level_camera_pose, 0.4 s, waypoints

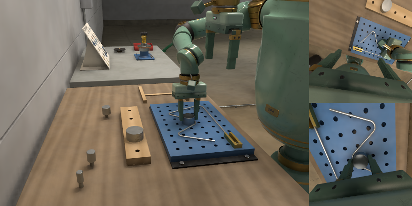R 122 395 831, 2 99 -10, -98 0 -18, 43. L 176 155 688, 0 100 0, -26 0 96, 110. Base. Camera 436, 0 38 92, 100 0 0
R531599458502599490402500482043 L544539422500600500474500596110 B500500500

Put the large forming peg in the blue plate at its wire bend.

R531599458502599490402500482056
